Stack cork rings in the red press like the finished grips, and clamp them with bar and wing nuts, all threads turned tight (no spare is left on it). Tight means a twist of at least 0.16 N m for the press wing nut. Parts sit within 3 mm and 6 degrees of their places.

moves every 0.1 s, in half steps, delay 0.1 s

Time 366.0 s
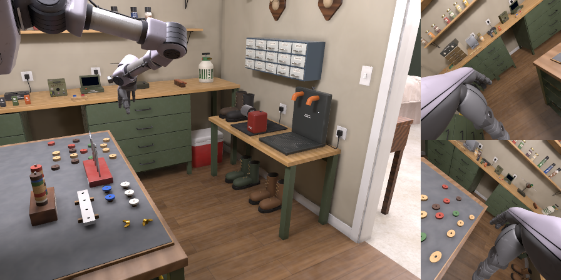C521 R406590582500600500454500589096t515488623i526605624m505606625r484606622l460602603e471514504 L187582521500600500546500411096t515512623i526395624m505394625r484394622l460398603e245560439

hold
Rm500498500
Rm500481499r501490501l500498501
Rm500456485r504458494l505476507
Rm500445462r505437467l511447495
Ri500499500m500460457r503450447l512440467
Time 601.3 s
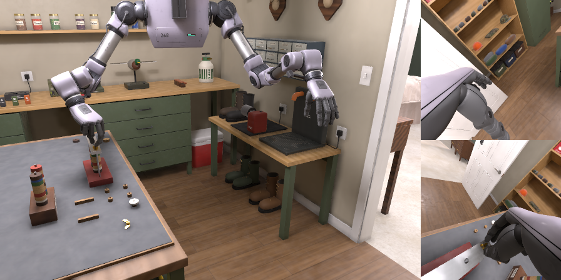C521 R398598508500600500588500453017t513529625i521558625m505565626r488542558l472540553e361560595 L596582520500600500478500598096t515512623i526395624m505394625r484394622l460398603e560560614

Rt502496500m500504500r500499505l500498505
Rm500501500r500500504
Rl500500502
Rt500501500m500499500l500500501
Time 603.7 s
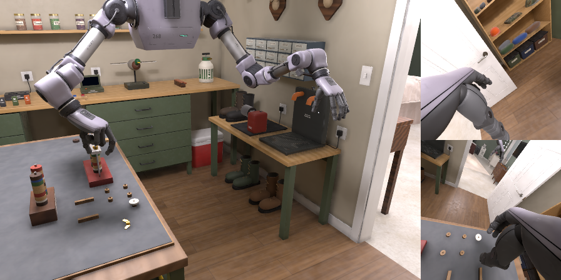C521 R420594465500600501600500506044t515517624i523576625m505576625r489541566l473537559e363553527 L614582540500600500449500586096t515512623i526395624m505394625r484394622l460398603e550560618

B531472560
B526476552
B520482540
B513488526
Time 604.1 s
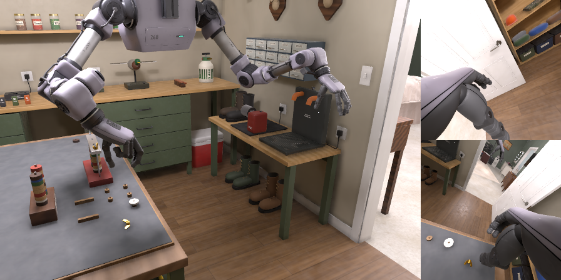C521 R443594445499600500597500524044t515517624i523576625m505576625r489541566l473537559e375553499 L621582553500600500435500576096t515512623i526395624m505394625r484394622l460398603e545560619

B505495510
hold
hold
hold
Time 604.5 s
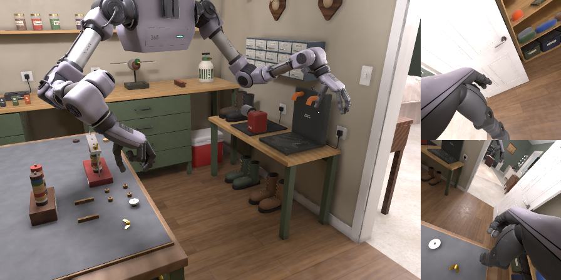C521 R448594443500600500596500527044t515517624i523576625m505576625r489541566l473537559e376553496 L622583555500600500433500574096t515512623i526395624m505394625r484394622l460398603e545560619

hold
hold
R494528497500496500500
R487558493500492500500
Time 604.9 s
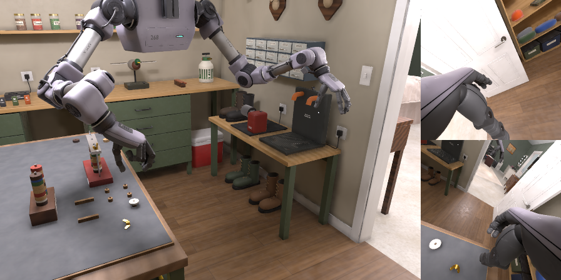C521 R447596442500600500596500528044t515517624i523576625m505576625r489541566l473537559e377553497 L622582555500600500433500574096t515512623i526395624m505394625r484394622l460398603e545560619

R481582492500488500500
R477592488500484500500
R476602486500484500500
R476600486498484500500
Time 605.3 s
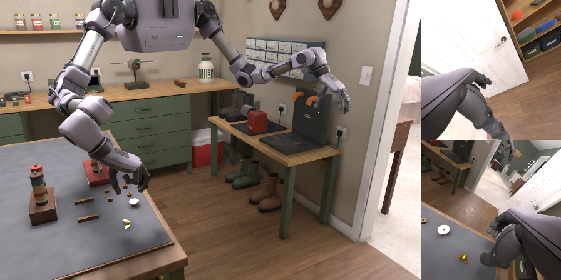C521 R442616440500600501593500537044t515517624i523576625m505576625r489541566l473537559e386558498 L622582555500600500433500574096t515512623i526395624m505394625r484394622l460398603e545560619

R479584490498486500500
R483564492498490500500
R491536495498494500500
R498516498
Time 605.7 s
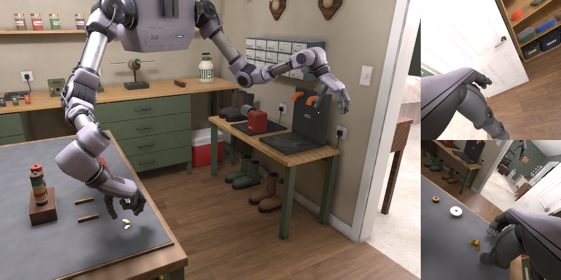C521 R439630438500600500589499545044t515517624i523576625m505576625r489541566l473537559e394559497 L622582555500600500433500574096t515512623i526395624m505394625r484394622l460398603e545560619

hold
hold
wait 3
R498500500
hold
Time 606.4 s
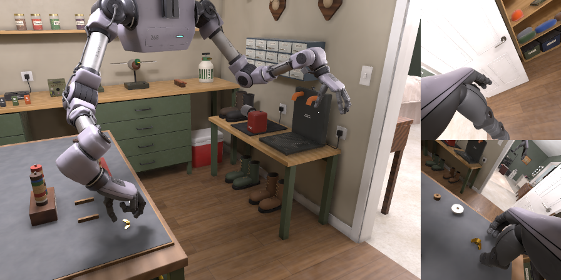C521 R439630438500600500589500545044t515517624i523576625m505576625r489541566l473537559e394560497 L622582555500600500433500574096t515512623i526395624m505394625r484394622l460398603e545560619

hold
hold
R516506516500502500500
R531514531
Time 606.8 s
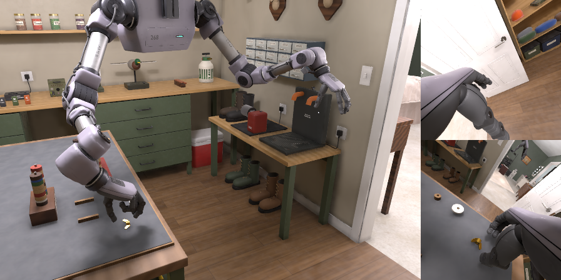C521 R440631439500600500590500544044t515517624i523576625m505576625r489541566l473537559e394560498 L622582555500600500433500574096t515512623i526395624m505394625r484394622l460398603e545560619

R538518536500502500500
R535516531500504500500
R522516520
R507516507
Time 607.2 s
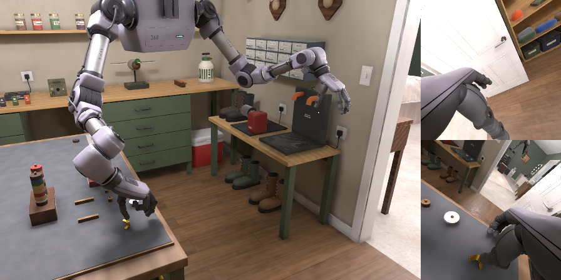C521 R447635446500600500590500543044t515517624i523576625m505576625r489541566l473537559e396564503 L622582555500600500433500574096t515512623i526395624m505394625r484394622l460398603e545560619

R500512500
R500508500
R502506502
R506506503
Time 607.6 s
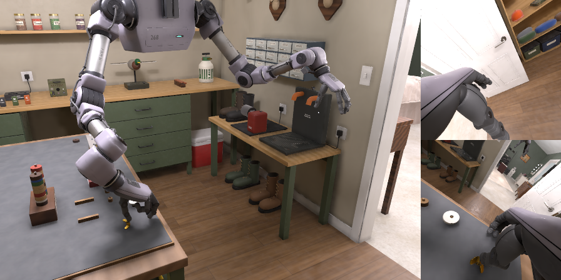C521 R447636446500600500590500543044t515517624i523576625m505576625r489541566l473537559e397565503 L622582555500600500433500574096t515512623i526395624m505394625r484394622l460398603e545560619

R509506505
R509506507
R509506509
R509508507t499502500
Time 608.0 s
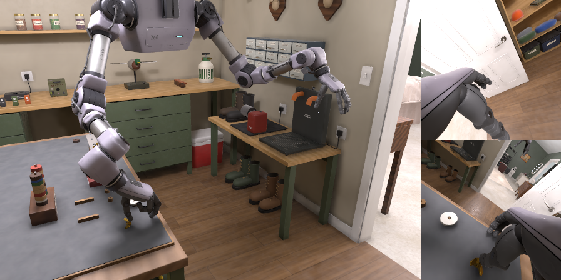C521 R449636447499600500590501543044t515517624i523576625m505576625r489541566l473537559e398565504 L622583555500600500433500574096t515512623i526395624m505394625r484394622l460398603e545560619

R509506505
R508502503
R508502503
R506502503t501500500
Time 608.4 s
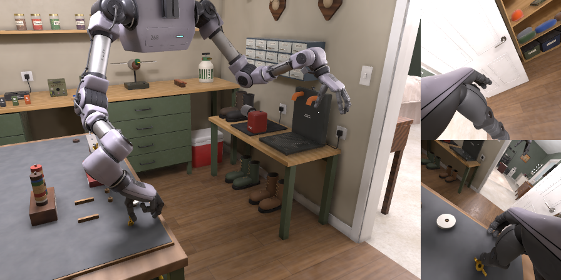C521 R451637448500600500590500543043t514518624i523576625m505576625r489541566l473537559e400566505 L622582555500600500433500574096t515512623i526395624m505394625r484394622l460398603e545560619

R506502503
R508502503
R508496503
R506490503
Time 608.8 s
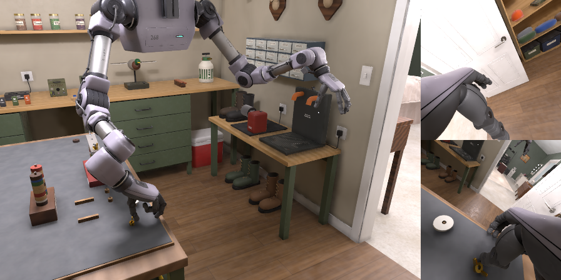C521 R453637448500600500590500543043t515518624i523576625m505576625r489541566l473537559e401566505 L622582555500600500433500574096t515512623i526395624m505394625r484394622l460398603e545560619

R502482504
R500478500
R489482489
R476488480
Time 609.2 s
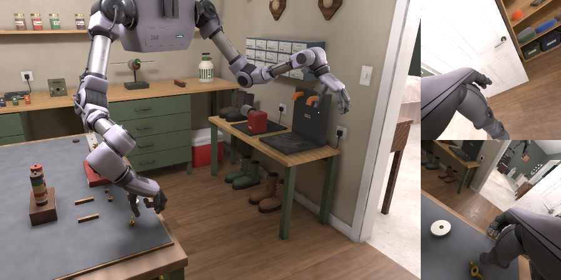C521 R452633448500600500590500543043t515518624i523576625m505576625r489541566l473537559e399566505 L622582555500600500433500574096t515512623i526395624m505394625r484394622l460398603e545560619

R467490473
R461490470
R465488471
R471486475
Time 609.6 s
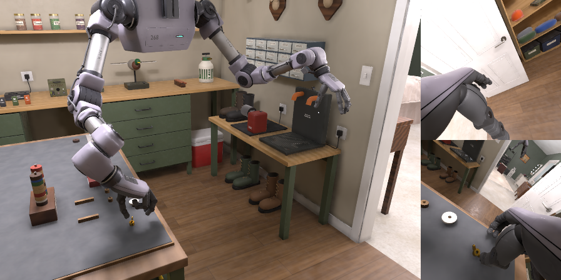C521 R445631442500600500590500543043t515518624i523576625m505576625r489541566l473537559e395562500 L622582555500600500433500574096t515512623i526395624m505394625r484394622l460398603e545560619

R484494486
R494502497
hold
R500502500
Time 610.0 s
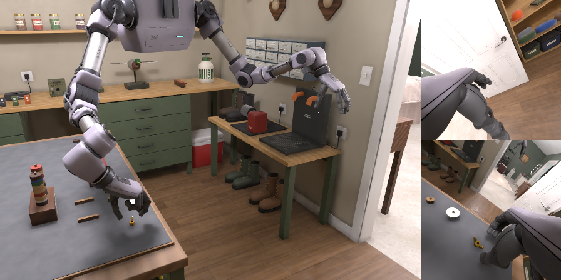C521 R442630440500600500590500543043t515518624i523576625m505576625r489541566l473537559e394561499 L622582555500600500433500574096t515512623i526395624m505394625r484394622l460398603e545560619

hold
hold
R500502504500510500500t500502500i500498500m500498500
R499506508500522500500t500505500i500495500m500495500
R497512512500528500500m500495500
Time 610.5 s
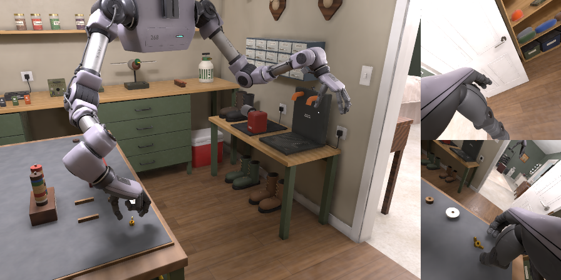C521 R443631440500600500593500538041t515519624i523575625m505575625r489541566l473537559e392562501 L622582555500600500433500574096t515512623i526395624m505394625r484394622l460398603e545560619

R499512512500530500500t500505500i500495500m500495500
R499514512500532500500t500501500i500499500m500499500
R499518512500530500500t500505499i500497500m500497499r500500499l500500499
R501526508500520500500t500501500i500499500m500498500r500499501l500500501
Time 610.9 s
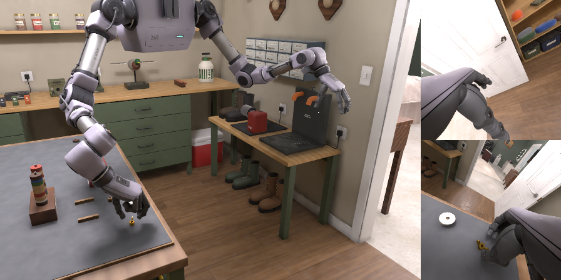C521 R442634443500600500599500516032t515523624i523570625m505570625r489541566l473537559e386564507 L622582555500600500433500574096t515512623i526395624m505394625r484394622l460398603e545560619

R500532504t500501500m500499500r500499501l500500501
R500524500t500505499i500497499m500497499r500500499l500500499
R500510500t500502500i500497500m500497500r500501500l500500499
Rt500504500i500496500m500496500
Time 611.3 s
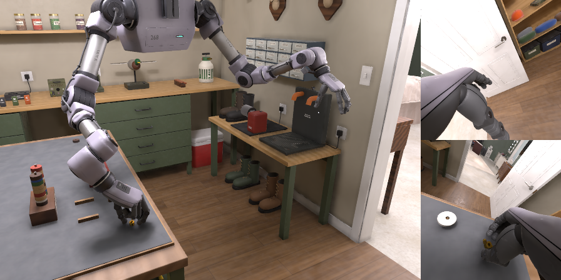C521 R442639444500600500600500510025t515527624i522567625m505567625r489540565l473538559e388565508 L622582555500600500433500574096t515512623i526395624m505394625r484394622l460398603e545560619

Ri500497501m500496501r500500501l500500501
R500502500t500503500i500496500m500496500
Rt500503500i500495500m500495500
R500500500t500503500i499494500m500495500
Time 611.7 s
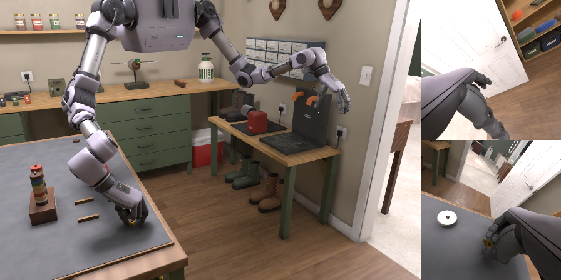C521 R442639444500600500600500510018t515530624i522563625m505562625r489540566l473537560e388565508 L622582555500600500433500574096t515512623i526395624m505394625r484394622l460398603e545560619

Rt500503500m500495500
Rt500504500i499494500m500495500
Ri499494499m500495500
Rt499499500i499493499m500500499
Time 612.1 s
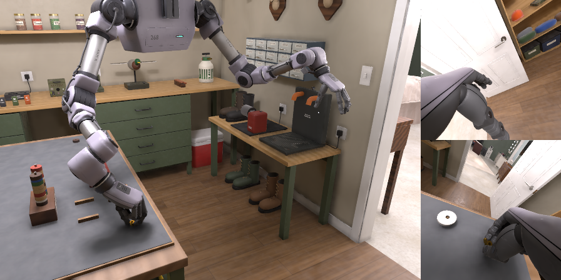C521 R442639444500600500600500510009t516533624i521557626m505557626r489540566l473537560e388565508 L622582555500600500433500574096t515512623i526395624m505394625r484394622l460398603e545560619

R500500500t500504499i500498499m500498499
Rt501510497i500497499m500496498r500500498l500500498
Rt501513497m500494498r500500497
Rt501511497i500496499r500500497l500500497
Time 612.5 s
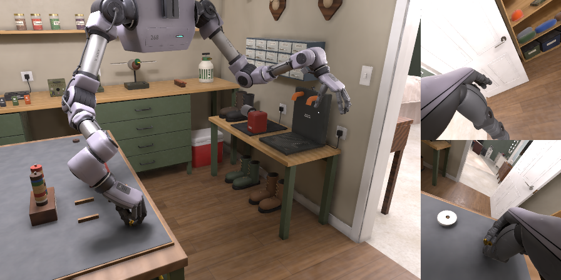C521 R442639444500600500600500510007t515534624i521555625m505557626r489540565l473538559e388565508 L622582555500600500433500574096t515512623i526395624m505394625r484394622l460398603e545560619

Ri500495498r500500497
R500498500m500493497r500500497l500500498
R500490500r500500497l500500498
R500482500500502500500
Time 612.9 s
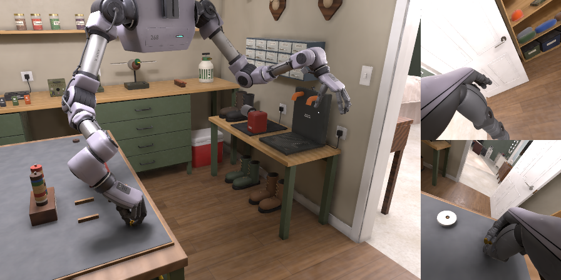C521 R442639444500600500600500510006t515535624i521554625m505556626r489540561l473538556e387565508 L622582555500600500433500574096t515512623i526395624m505394625r484394622l460398603e545560619

R500466500500510500500i500496499r500501497l500500498
R500452496500520500500
R499438488500528500500r500501497l500501498
R500430480500534498500
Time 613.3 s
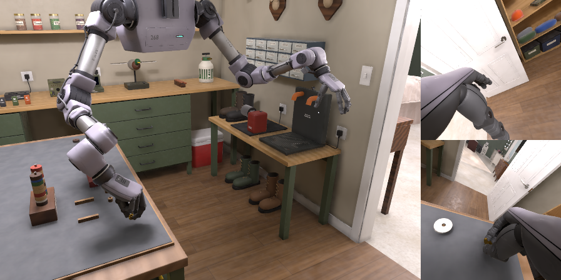C521 R442630443499600500600501499006t516534624i521555625m505556626r488541558l473538554e380563510 L622582555500600500433500574096t515512623i526395624m505394625r484394622l460398603e545560619

R499428472500534498500
R498430466500534500500t501512496i500495498m500493496r500501499l500501498
R501430468500536500500m500492496
R505432475500536500500t500509497i500496498m500494497l500501499
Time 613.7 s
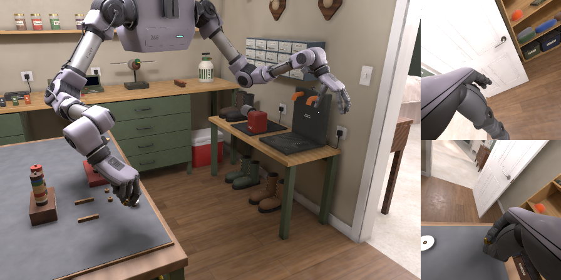C521 R442614437500600500596500473006t516535624i521554625m505556625r488542556l473539552e372558508 L622582555500600500433500574096t515512623i526395624m505394625r484394622l460398603e545560619

R511438487500536500500l500501499
R520442500500536500500t500510497m500493497l500501500
R528448519500534500500t501512496
R535454531500532500500t501513496i500495499m500492497
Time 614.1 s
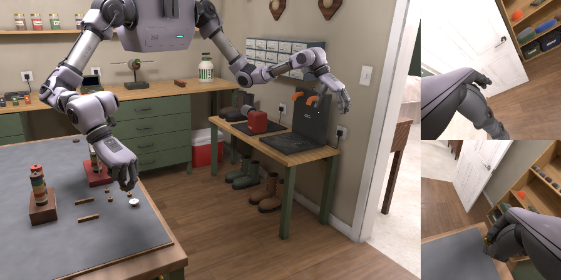C521 R445600435500600500585500448006t515534624i521554625m505556625r488543556l472540551e372559509 L622582555500600500433500574096t515512623i526395624m505394625r484394622l460398603e545560619

R534464533500528500500t501514495i500495498m500492496
R529470529500524500500
R516484516m500491496
R505496506500504500500
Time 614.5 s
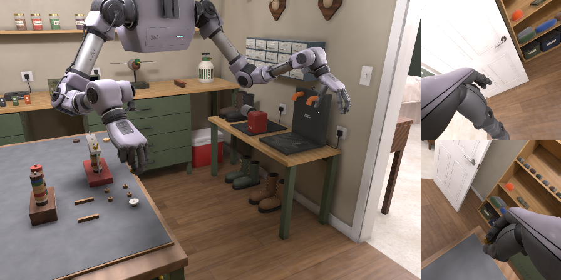C521 R452593442500600500574500432005t516535624i521554625m505556626r488543556l472540551e379565515 L622582555500600500433500574096t515512623i526395624m505394625r484394622l460398603e545560619

hold
hold
B499501499
B494503494
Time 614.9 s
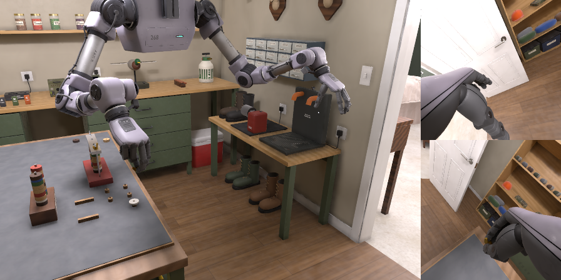C521 R452593442500600500573500432005t516535624i521555625m505557626r488543556l472540551e379565515 L622582555500600500433500574096t515512623i526395624m505394625r484394622l460398603e545560619

B485508485
B475513475
B466519465
B458523457
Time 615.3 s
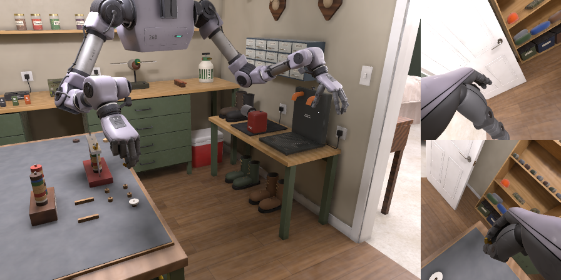C521 R438593453500600500568500427005t516535624i521555625m505557626r488543556l472540551e371565531 L617582553500600500438500579096t515512623i526395624m505394625r484394622l460398603e544560622

B452527451
B448529446
B445532442
B442534440
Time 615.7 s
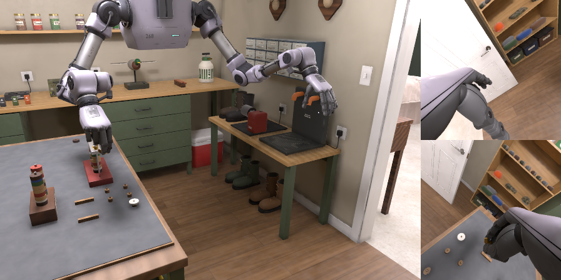C521 R411593481500600500555500417005t516535624i521555625m505557626r488543556l472540551e357565569 L603582551500600500452500588096t515512623i526395624m505394625r484394622l460398603e542560631

B443533442
B445532443
B450529447
B454526451
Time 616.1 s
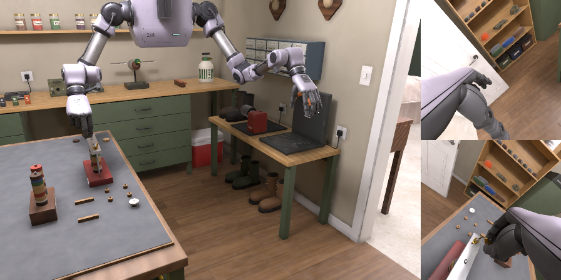C521 R387593516500600500540500409005t516535624i521555625m505557626r488543556l472540551e349565611 L588583552500600500467500595096t515512623i526395624m505394625r484394622l460398603e542560641

Rt500512496m500490495 B459523457
B468518467
B477513476
B486507485
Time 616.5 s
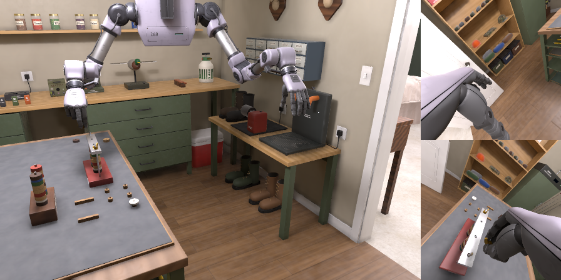C521 R376593539500600500530500405005t516535624i521554625m505556626r488543556l472540551e348565638 L580583553500600500478500597096t515512623i526395624m505394625r484394622l460398603e543560647

hold
hold
hold
hold
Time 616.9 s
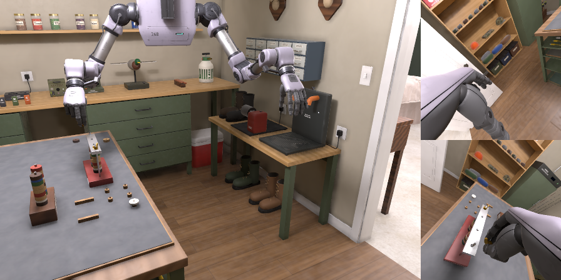C521 R375593540500600500529500404005t516535624i521554625m505556626r488543556l472540551e348565640 L579582553500600500479500598096t515512623i526395624m505394625r484394622l460398603e543560647

hold
hold
R500508500
R500514502
R500512502
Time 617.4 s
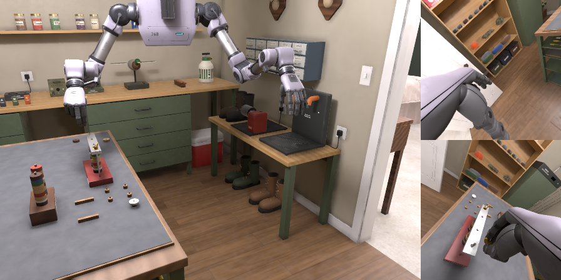C521 R375594541500600500529500404005t516535624i521554625m505556626r488543556l472540551e349566641 L579582553500600500479500598096t515512623i526395624m505394625r484394622l460398603e543560647

R500508502
hold
R500502500
hold
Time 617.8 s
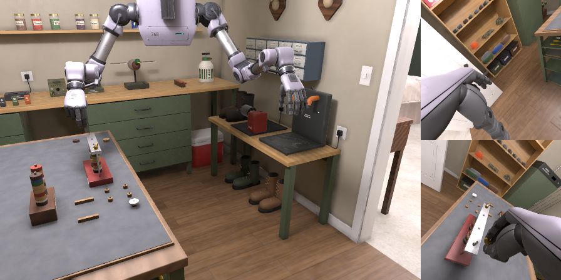C521 R375596541500600500529500404005t516535624i521554625m505556626r488543556l472540551e349566641 L579582553500600500479500598096t515512623i526395624m505394625r484394622l460398603e543560647

hold
Rt500513496i500496499m500490495
hold
hold
R500500498
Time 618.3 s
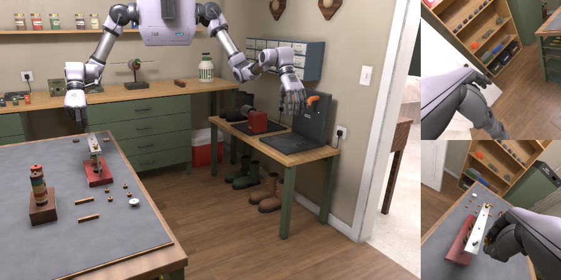C521 R375596541500600500529500404005t515535624i521555625m505556626r488543556l472540551e349566641 L579582553500600500479500598096t515512623i526395624m505394625r484394622l460398603e543560647

hold
hold
hold
R515504505500498500500
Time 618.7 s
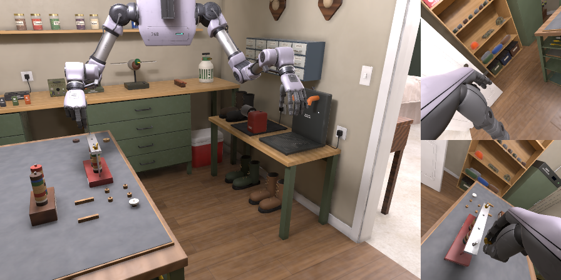C521 R374596541500600500529500404005t515535624i521555625m505556626r488543556l472540551e349566641 L579582553500600500479500598096t515512623i526395624m505394625r484394622l460398603e543560647

R527506507
R527508507
R519508504
R510508503
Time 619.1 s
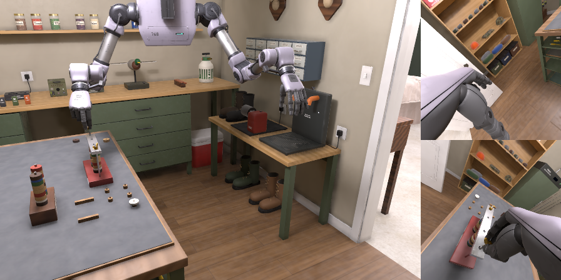C521 R380597542500600500530500405005t515535624i521555625m505556626r488543556l472540551e356570642 L579582553500600500479500598096t515512623i526395624m505394625r484394622l460398603e543560647

R504510502
R500510500
R500508500
R500508500
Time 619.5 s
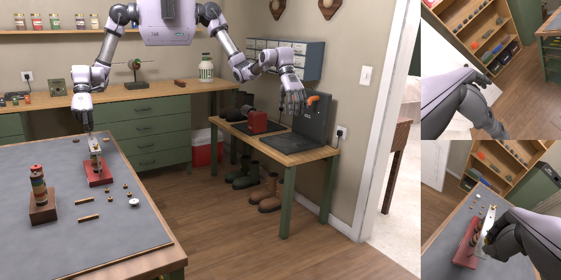C521 R380599542500600500530500405005t515535624i521555625m505556625r488543556l472540551e358571642 L579582553500600500479500598096t515512623i526395624m505394625r484394622l460398603e543560647

R500508500
R498508500
hold
R498506502
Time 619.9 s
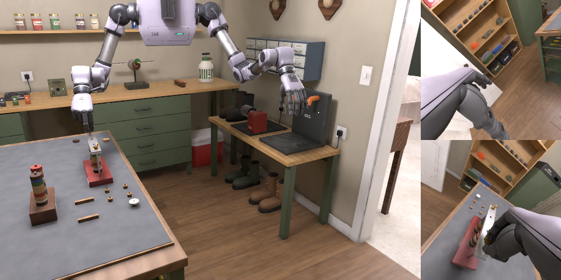C521 R380600542500600499530499405005t516535624i521555625m505556625r488543556l472540551e358571642 L579582553500600500479500598096t515512623i526395624m505394625r484394622l460398603e543560647

hold
hold
R500500502
R500496502
